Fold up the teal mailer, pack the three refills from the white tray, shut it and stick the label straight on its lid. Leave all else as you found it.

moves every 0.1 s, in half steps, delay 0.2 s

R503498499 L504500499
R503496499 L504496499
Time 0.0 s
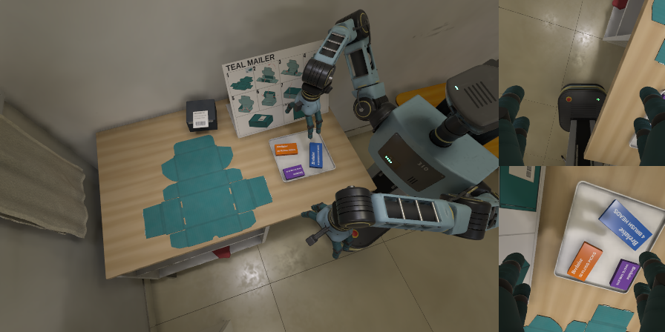C564 R545687385500600500556500417112t519434631i519566631m481566631r481434631e585644450 L550676286500600500444500583112t519566631i519434631m481434631r481566631e622647289

R503490499e498490499 L504490499e497494501
R502480501e498480499 L504480499e497482501
R504466501e498468499 L504468501e498468499
R504456501e498456499 L504456499e498458499
R504444499e499448497 L503446499e495454502
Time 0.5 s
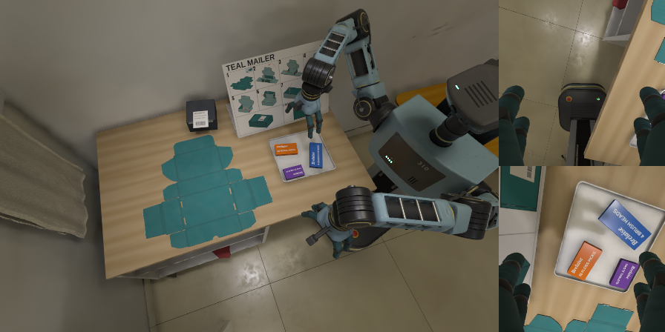C564 R545685385500600500556500417112t519434631i519566631m481566631r481434631e585642449 L550674286500600500444500583112t519566631i519434631m481434631r481566631e622644289

R503434499e499440496 L503436499e491454507
R503430499e499438496 L503432499e490454511
R503434499e499440497 L504434501e493450508
R503436499e501440498 L504436501e494448506
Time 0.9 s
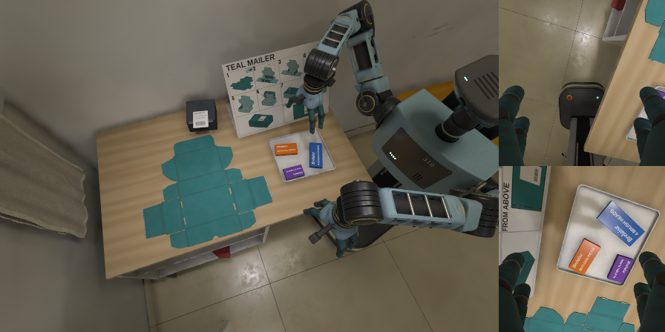C564 R545677385500600500556500417112t519434631i519566631m481566631r481434631e586633449 L550666285500600500444500583112t519566631i519434631m481434631r481566631e621637290

R503440499e501440498 L504440499e497446503
R503442499e500442500 L504442499e498444499
R504442499e498442499 L504444499e498444499
R504442501e498442499 L504442499e497444501
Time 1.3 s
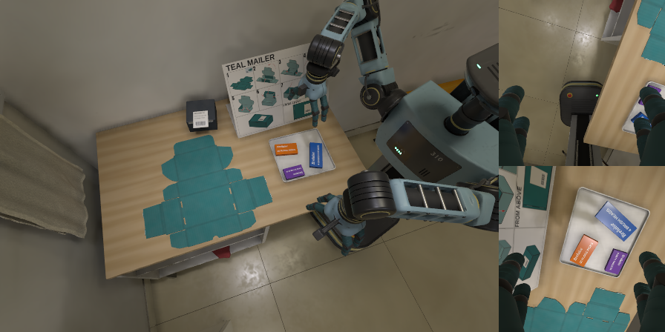C564 R545666385500600500556500417112t519434631i519566631m481566631r481434631e586623449 L550655286500600500444500583112t519566631i519434631m481434631r481566631e621628290

R504442501e498442499 L504442499e500444500
R502442501e498442499 L504440499e497444501
R503440499e499440497 L504440499e497444501
R503440499e498442499 L504442499e498444499
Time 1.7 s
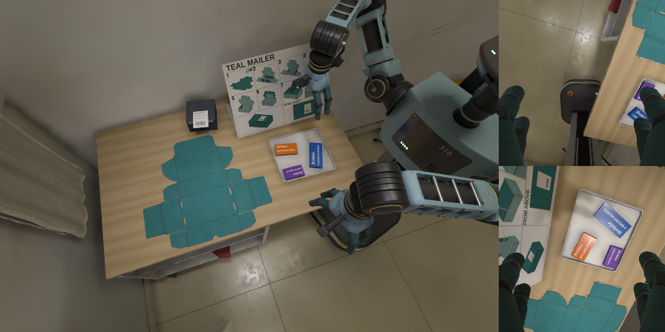C564 R545657386500600500556500417112t519434631i519566631m481566631r481434631e586614449 L550646286500600500444500583112t519566631i519434631m481434631r481566631e621618290

R503440499e499442497 L504442499e497444501
R504440499e498442499 L504442499e497446501
R504440499e499442497 L504440499e497446503
R504440499e498442499 L504442499e497446501
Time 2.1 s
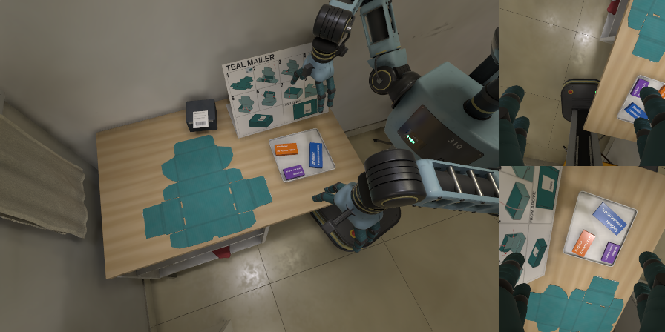C564 R545648385500600500556500417112t519434631i519566631m481566631r481434631e586605449 L550637285500600500444500583112t519566631i519434631m481434631r481566631e621609290

R503442499e498442499 L504444499e498444499
R503442499e498442499 L504444499e498444499
R503442499e498442499 L504442499e498444499
R504442499e500442500 L504442499e497444501
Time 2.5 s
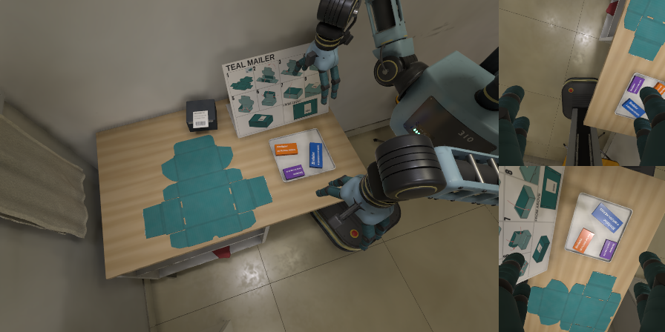C564 R545639385500600500556500417112t519434631i519566631m481566631r481434631e586596449 L550628286500600500444500583112t519566631i519434631m481434631r481566631e621600290

R504440499e500442500 L504440499e497444501
R504442501e500440500 L504442499e500442500
R502446501e498442499 L504446499e504438495
R503454499e497448501 L504456499e507438492
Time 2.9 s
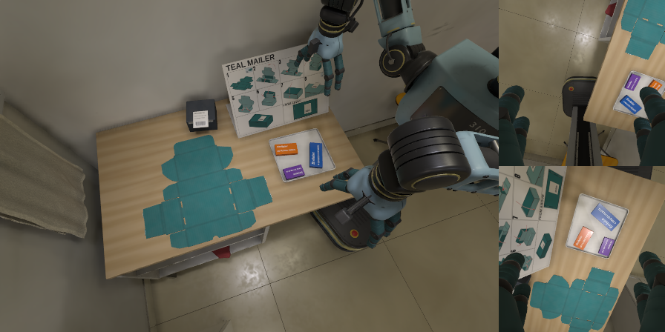C564 R545628385500600500556500417112t519434631i519566631m481566631r481434631e586586449 L550617285500600500444500583112t519566631i519434631m481434631r481566631e621591290

R503466499e496460501 L504466499e505452493
R504478499
hold
hold
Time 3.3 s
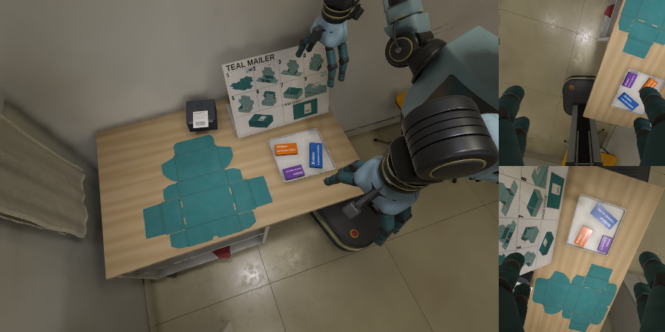C564 R545623385500600500556500417112t519434631i519566631m481566631r481434631e585579450 L550612285500600500444500583112t519566631i519434631m481434631r481566631e622582289

hold
hold
B500501497
B499503488
L506498500 B499507476
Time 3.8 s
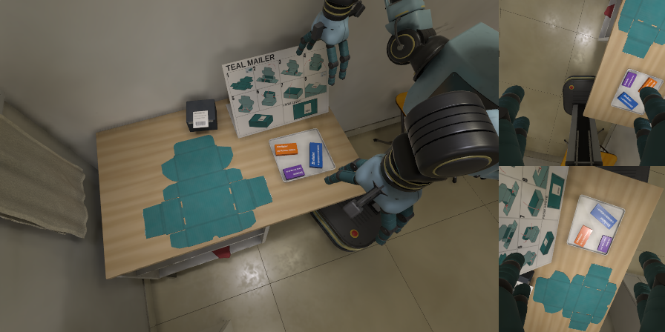C564 R545622385500600500556500417112t519434631i519566631m481566631r481434631e586579450 L550611286500600500444500583112t519566631i519434631m481434631r481566631e622582289

B499510464
B498513454
B498515444
B498518435
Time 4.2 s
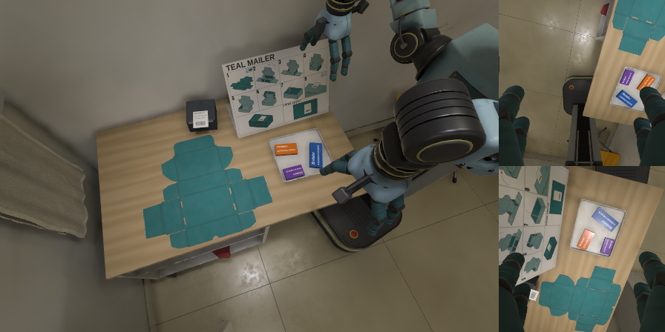C564 R549622392500600500549500413112t519434631i519566631m481566631r481434631e597579453 L546611292500600500451500587112t519566631i519434631m481434631r481566631e618581289

B498520428
B497521424
B498522421
B498522420
